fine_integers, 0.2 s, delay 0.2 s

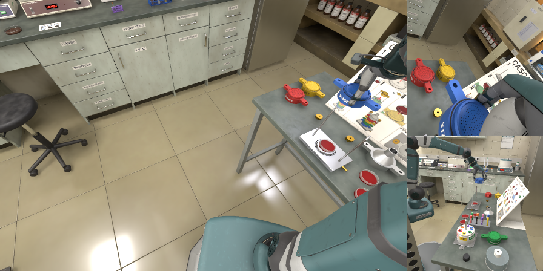R 529 -176 1037, 1 0 -100, 93 -38 1, 73, tips 15 5 125, 21 94 128, 4 92 125. Base. Head 12 54. Camera 10 188 1419, 57 12 -81, 20 -98 0
52918,-17636,103662,26044,17461,76,7278,1535,493,12527,2100,9357,12765,383,9185,12537,0,0,0,2045,9486

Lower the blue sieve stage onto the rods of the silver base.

53021,-17646,103675,26045,17430,66,5758,1678,4309,11932,1978,7336,12923,482,7355,12324,-5248,8,-64,2045,9485
